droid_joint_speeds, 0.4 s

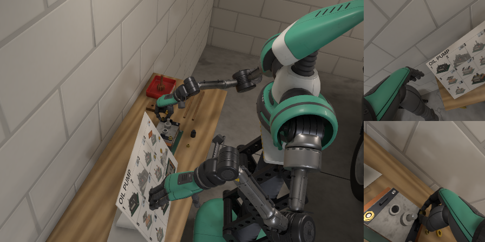R joints 19 30 -35 113 9 -83 47, 470 -144 86, 0 0 -100, 99 -12 0, 2, tips 15 35 123, 16 61 125, 6 43 67, -9 40 59, -21 39 54. L joints 2 57 41 118 66 -101 4, 373 466 342, 0 0 -100, -100 0 0, 96, tips 15 12 123, 21 -106 124, 4 -106 125, -13 -107 122, -28 -104 102. Torso joints 370. Base. Camera 390 1023 1132, 0 -74 -67, -99 -9 11

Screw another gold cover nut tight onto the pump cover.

[0.35, 0.48, -0.09, -0.40, 1.94, 0.75, -2.40, 0.95, 0.000, -0.003, -0.001, 0.000, 0.000, 0.000, 0.000, 0.000, 0.000, 0.000, 0.000, 0.000, 0.000, 0.000, 0.000, 0.00, 0.00, 0.00, -0.02, 0.00, 0.01, -0.01, 0.00, 0.000, 0.000, 0.000, 0.000, 0.000, 0.000, 0.000, 0.000, 0.000, 0.000, 0.000, 0.000, 0.000, 0.000, 0.000, 0.000, 0.000, 0.000, 0.000]
